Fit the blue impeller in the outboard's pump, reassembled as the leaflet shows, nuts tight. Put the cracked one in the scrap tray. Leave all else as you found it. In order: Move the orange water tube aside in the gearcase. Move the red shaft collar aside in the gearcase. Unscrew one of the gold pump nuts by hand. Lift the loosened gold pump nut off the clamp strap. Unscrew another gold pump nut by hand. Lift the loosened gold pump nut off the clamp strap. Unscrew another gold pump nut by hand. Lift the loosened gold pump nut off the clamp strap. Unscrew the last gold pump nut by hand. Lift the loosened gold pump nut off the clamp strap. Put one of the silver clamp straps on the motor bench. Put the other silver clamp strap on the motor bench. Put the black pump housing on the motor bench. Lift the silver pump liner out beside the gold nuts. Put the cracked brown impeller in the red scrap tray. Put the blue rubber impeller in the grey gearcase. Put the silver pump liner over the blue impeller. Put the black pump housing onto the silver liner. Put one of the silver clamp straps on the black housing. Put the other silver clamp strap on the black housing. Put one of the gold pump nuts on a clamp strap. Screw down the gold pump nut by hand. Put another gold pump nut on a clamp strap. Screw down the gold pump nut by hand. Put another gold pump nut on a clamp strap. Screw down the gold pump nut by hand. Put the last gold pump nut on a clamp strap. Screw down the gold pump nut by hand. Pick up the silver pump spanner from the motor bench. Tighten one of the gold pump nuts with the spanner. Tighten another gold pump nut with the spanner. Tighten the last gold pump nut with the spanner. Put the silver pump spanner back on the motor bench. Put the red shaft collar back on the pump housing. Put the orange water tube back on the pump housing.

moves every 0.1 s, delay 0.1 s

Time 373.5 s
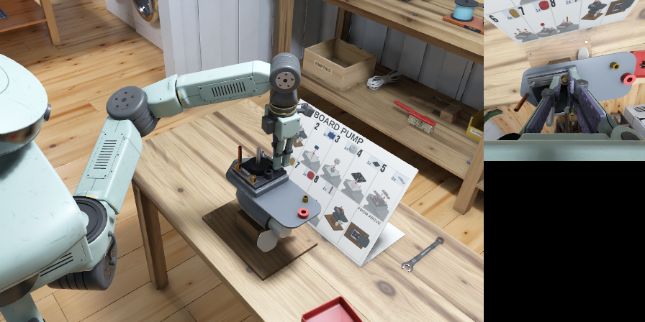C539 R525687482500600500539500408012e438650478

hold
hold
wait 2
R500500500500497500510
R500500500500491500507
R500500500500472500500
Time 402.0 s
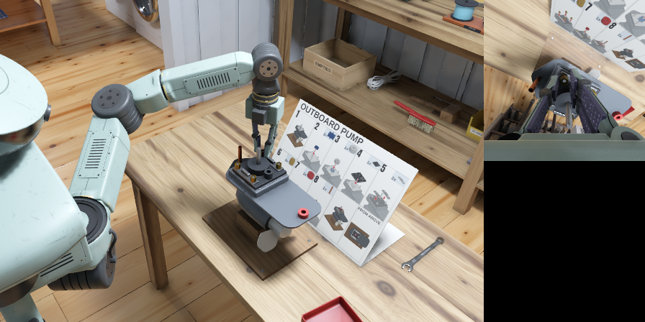C539 R515686494500600500592500461019e429648479

R500500499500442500500e498490496
R500500500500441500500
R500500500500441500500
R500499500500441500500
R500499500500447500489
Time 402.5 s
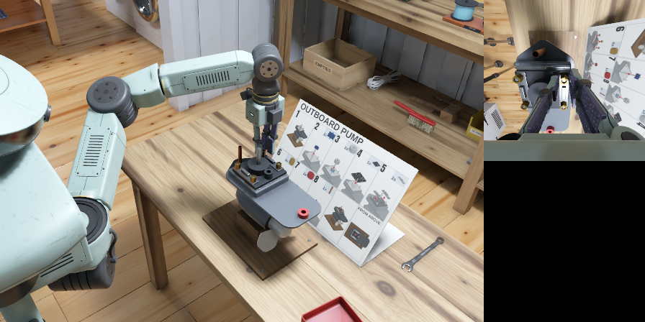C539 R515687494500600500578500563019e428641476

R500500500500470500500
R500500500500498500500
R500500500500527500500
R500500501500548500500
R500500501500557500500e502517508
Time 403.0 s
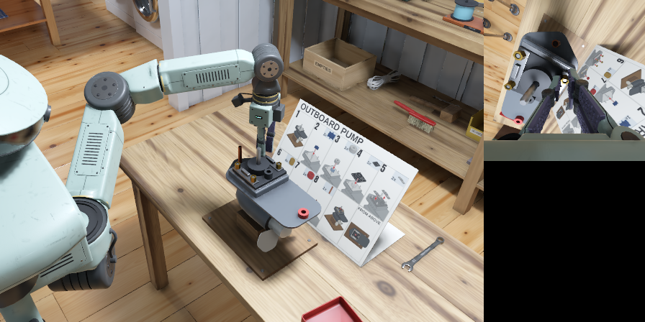C539 R515686494500600500538500593013e428639475

R500500501500558500495
R501500501500559500500
R501500501500559499504
R501500501500558499500
R501500501500556499500
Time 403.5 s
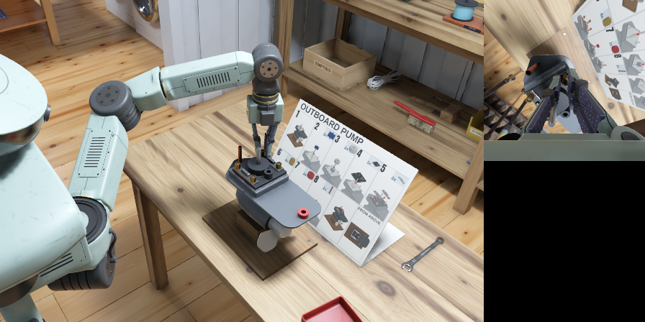C539 R515687494499600500600501502012e429646478

R501500500500535500500
R501500500500513500500
hold
hold
hold
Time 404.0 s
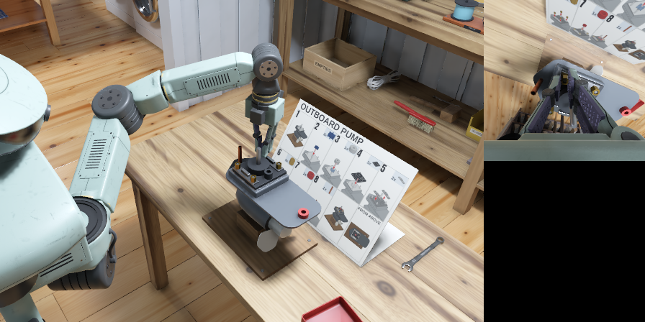C539 R515687494499600500587501450012e429649479

hold
R501500500500497499510
R501500500500490499507
R501500500500471500500
R500500500500452500500
R500500499500443500500
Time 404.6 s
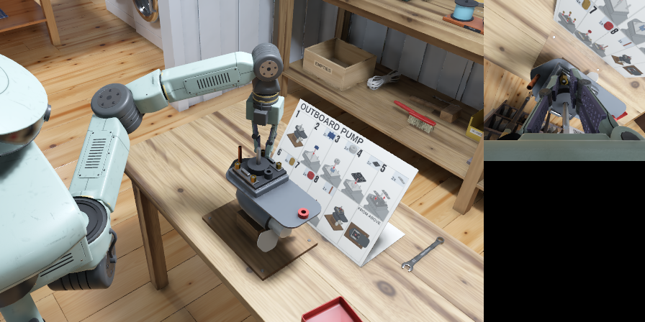C539 R515687494500600500598500479019e429648479

R499499500500442500500e499491497
R500500500500441500500
R500500500500442500500
R500500499500441500500
R500499500500446500489
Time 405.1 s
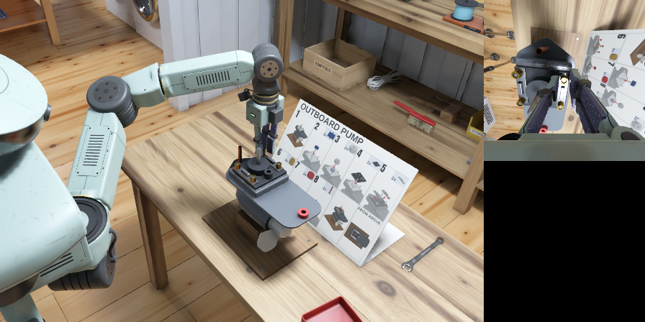C539 R515686494500600500563500577019e428642476

R500500500500468500500
R500500500500497500500
R500500500500527500500
R500500501500548500500
R500500501500557500495
